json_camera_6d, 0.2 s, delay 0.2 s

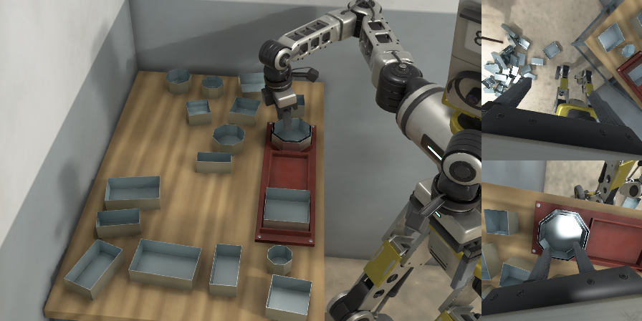R 114 -103 1558, 16 69 70, 29 65 -70, 42. L 310 149 964, -1 73 68, -42 -62 66, 110. Base. Camera 1065, 1 -73 -68
{"right": {"position": [0.114, -0.103, 1.558], "rotation": [0.944, -0.315, 0.100, 0.291, 0.650, -0.702], "gripper": 0.042}, "left": {"position": [0.310, 0.149, 0.964], "rotation": [-0.908, 0.280, -0.312, -0.419, -0.619, 0.664], "gripper": 0.110}, "base": [0.000, 0.000, 0.000]}

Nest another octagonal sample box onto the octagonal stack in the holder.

{"right": {"position": [0.017, -0.101, 1.556], "rotation": [0.950, -0.302, 0.082, 0.269, 0.653, -0.708], "gripper": 0.042}, "left": {"position": [0.310, 0.148, 0.964], "rotation": [-0.908, 0.281, -0.312, -0.419, -0.618, 0.665], "gripper": 0.110}, "base": [0.000, 0.000, 0.000]}
